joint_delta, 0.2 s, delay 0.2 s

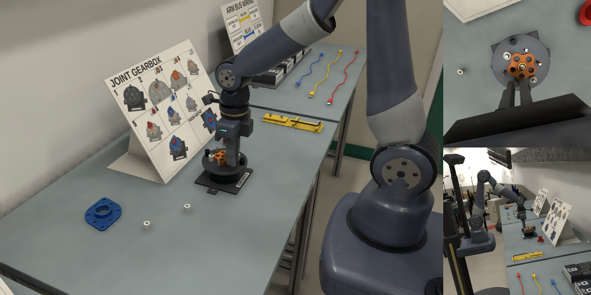R joints 5 26 103 0 51 -5, 436 -33 79, 0 0 -100, -1 -100 0, 13. Torso joints 489. Base. Camera 129 710 584, 36 -78 -51, -91 -41 0

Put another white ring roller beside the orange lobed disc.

R500500499500501500515 B500500500
